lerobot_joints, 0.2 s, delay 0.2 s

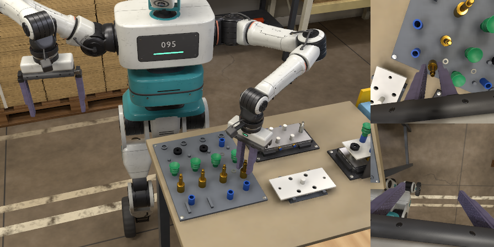R joints -11 127 29 106 -51 93 -150, 370 -348 256, 0 0 -100, 0 -100 0, 128. L joints 105 40 -109 98 -80 79 7, 477 193 43, 0 0 -100, -75 -66 0, 25. Torso joints 341. Base. Camera 1365 -159 991, -76 14 -64, 17 99 1
{"right_j1.pos": -10.7, "right_j2.pos": 126.8, "right_j3.pos": 29.3, "right_j4.pos": 105.5, "right_j5.pos": -51.1, "right_j6.pos": 93.3, "right_j7.pos": -150.2, "right_grip.pos": 100, "left_j1.pos": 104.5, "left_j2.pos": 39.9, "left_j3.pos": -108.8, "left_j4.pos": 98.4, "left_j5.pos": -80.4, "left_j6.pos": 79.4, "left_j7.pos": 6.9, "left_grip.pos": 20, "t1.pos": 341.0, "forward.pos": 0.0, "left.pos": 0.0, "turn_left.pos": 0.0}

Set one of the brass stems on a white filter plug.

{"right_j1.pos": -10.7, "right_j2.pos": 126.8, "right_j3.pos": 29.3, "right_j4.pos": 105.5, "right_j5.pos": -51.1, "right_j6.pos": 93.3, "right_j7.pos": -150.2, "right_grip.pos": 100, "left_j1.pos": 104.4, "left_j2.pos": 40.3, "left_j3.pos": -108.6, "left_j4.pos": 98.4, "left_j5.pos": -80.3, "left_j6.pos": 79.2, "left_j7.pos": 6.6, "left_grip.pos": 0, "t1.pos": 341.0, "forward.pos": -0.1, "left.pos": -0.1, "turn_left.pos": 0.0}
